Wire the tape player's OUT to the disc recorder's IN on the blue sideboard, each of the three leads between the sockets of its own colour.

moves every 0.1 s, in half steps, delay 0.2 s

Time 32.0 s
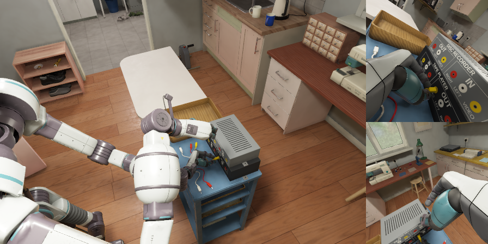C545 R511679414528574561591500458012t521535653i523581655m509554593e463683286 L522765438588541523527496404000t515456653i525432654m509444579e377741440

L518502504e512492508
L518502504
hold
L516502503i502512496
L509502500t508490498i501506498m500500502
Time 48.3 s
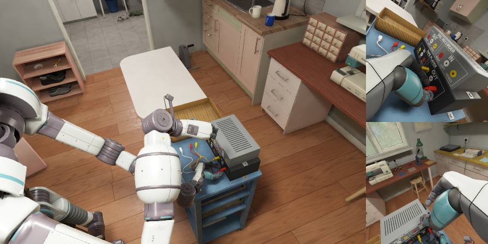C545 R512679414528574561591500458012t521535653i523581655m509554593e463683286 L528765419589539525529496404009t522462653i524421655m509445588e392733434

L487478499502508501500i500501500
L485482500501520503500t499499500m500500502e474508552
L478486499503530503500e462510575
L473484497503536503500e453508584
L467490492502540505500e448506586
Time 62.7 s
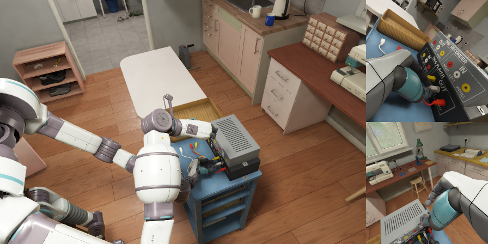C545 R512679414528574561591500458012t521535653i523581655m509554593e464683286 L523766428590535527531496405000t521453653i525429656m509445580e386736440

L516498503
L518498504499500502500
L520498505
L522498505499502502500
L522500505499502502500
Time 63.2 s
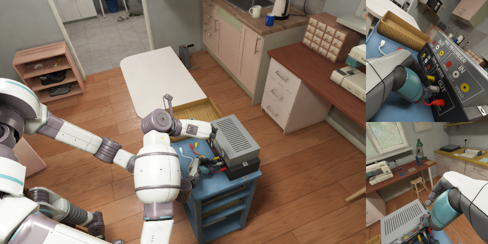C545 R512679414528574561591500458012t521535653i523581655m509554593e464683286 L524766428588538528532496405000t519453653i524429656m509444579e387736439

L524500506499500502500
L523500504498500504500
L520498505
hold
hold
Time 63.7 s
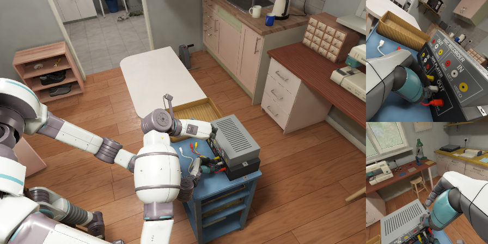C545 R512679414528574561591500458012t521535653i523581655m509554593e464683286 L525766429587541529533496406000t518453653i524429656m509444579e388735438

hold
L511500500t504488497i502514495m500500501
L503500499t504498499i501505498m500502504
L503498499t503507500i500495499m500502511
L503498499t502509500i499493499m500501507
L503494499t502510501i499492500m500500504
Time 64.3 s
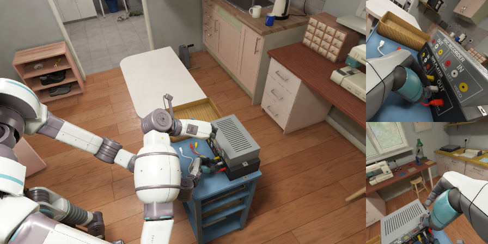C545 R512679414528574561591500458012t521535653i523581655m509554593e464683286 L525766429587541528533496406000t519453653i524428655m509445580e388735438

L499492497t500505500m500500503
L495484498t500502500i500499500m500500503
L490474498m500500503
L481466498500504500500i500501500m500500503
L468458499501506503500m500499502e477506538
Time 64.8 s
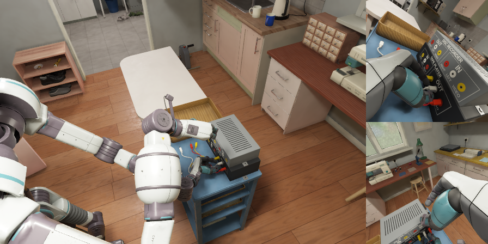C545 R512679414528575561591500458012t521535653i523581655m509554593e464683286 L525764428587541528532496405009t521463653i523420655m509446590e388735438

L455448504502510505500e466508553
L449434512501512507500t500499500e459506563
L441428520499514506500e453506571
L438420527499514506500e455500576
L437420533501514507500e455496576
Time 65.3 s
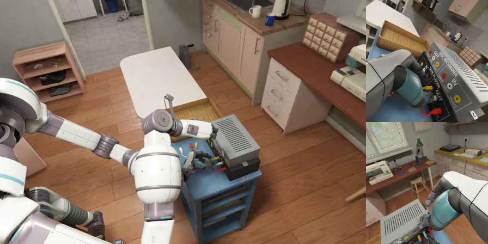C545 R512679414528574561591500458012t521535653i523581655m509554593e463683286 L515752428587544522526498403009t521463653i523421655m509445593e380737449

R499500502 L440418537502514505500e458490575
R495508506502496501500 L441420539502514505500e459484576
R488518512503492499500 L440420541501514507500e462480575
R478532521504488500500 L441418544501514507500e463476573
R467548529504484500500 L442420546501514507500e464472571
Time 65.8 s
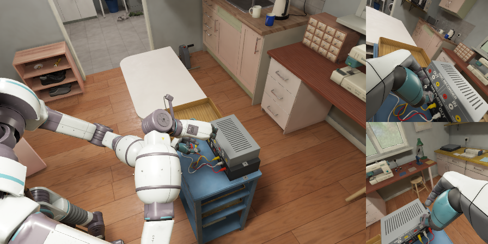C545 R512680414527574561591501459012t521535653i523581655m509554593e463683286 L499732436587549511513499401009t521462653i523421655m509445593e369736468

R458562540506484501500 L443420549501514507500e464468571
R451572546506484501500 L445420550501514507500e465464572
R449578550506484501500 L446422552501514507500e465460572
R449580550506484501500e478544505 L448422553501514507500e464456571
R452578549506484501500e477542507 L447422555501514507500e462452571
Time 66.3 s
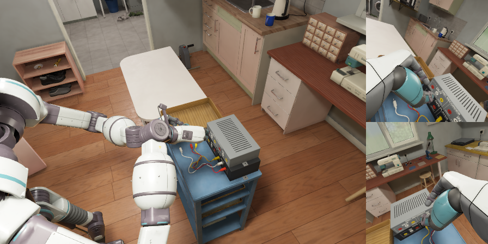C545 R502693423519571567596502471012t521535653i523581655m509554593e459691285 L483711448584554501500501400008t521462653i523421655m509445593e359728487

R455578548507484499500e474542508 L449422556501514507500e458448569
R455584548506482501500e474546510 L450426559501514507500e454444569
R455584548506482501500e474544510 L453424562501514507500e452438568
R457586547506484501500e473544512 L454426565501514507500e446434568
R462586546507484499500e472542514 L456428568499514506500e440430565
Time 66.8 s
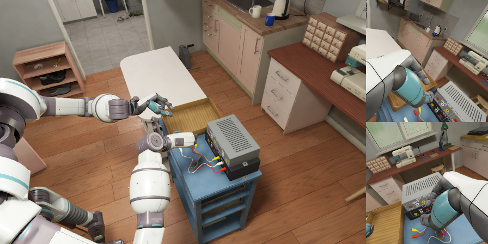C545 R489714436508568573599503486012t521535653i523581655m509554593e453703288 L470691462580560491488501401008t521462653i523421655m509445593e348715506

R464590545506484501500e472542514 L462434575499514506500e432424564
R467590544506484501500e473540516 L469438578501514507500
R472592542506484501500e473536516 L481452572501514507500
R478594540506484501500e472534518 L493470560501514507500
R488600536506484501500e477532518 L503486543499512506500
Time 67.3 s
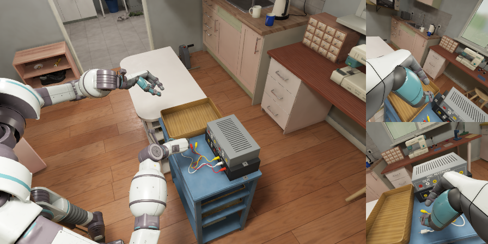C545 R478737449496564577600504501012t521535653i523581655m509554593e446714292 L459674480574565482475501403008t521462653i523421655m509445593e332697523

R496598533506484501500e480528520 L507494529500508504500
R505584522506484501500e489516515 L507500514
R511562514507486499500e498504510
R512542508506488501500e504496506
R509528504504490500500
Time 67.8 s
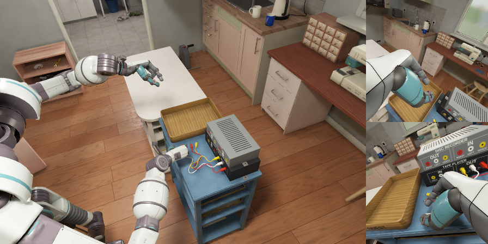C545 R475763459483559579598504518012t521535653i523581655m509554593e441721297 L459669490569568475466500406008t521462653i523421655m509445593e324688528

R508510501503494499500
R503506499500498500500
hold
hold
R505504504
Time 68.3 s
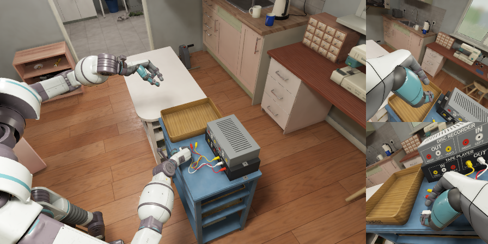C545 R476768459478557579597503524012t521535653i523581655m509554593e442720298 L458670490569568476467500406008t521462653i523421655m509445593e324688528

R509510510
R511522516
R511530516
R509530510500502500500
R505522504
